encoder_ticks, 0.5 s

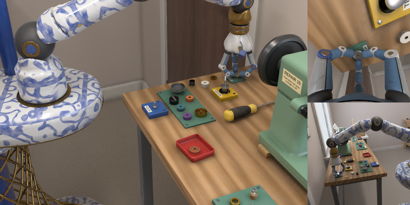R joints 4 58 25 59 -23 68 -124, 664 81 18, 0 0 -100, -80 60 0, 22, tips 0 -20 133, 15 9 133, -16 9 133. Torso joints 499. Base. Camera 306 -1210 738, 6 85 -53, 100 -8 -3
2094,2705,2330,2716,1789,2817,632,22,0,-20,133,15,9,133,-16,9,133,499,0,0,2048

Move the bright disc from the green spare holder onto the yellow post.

2094,2706,2330,2715,1789,2817,632,7,0,-19,131,10,5,130,-11,6,130,499,0,0,2048
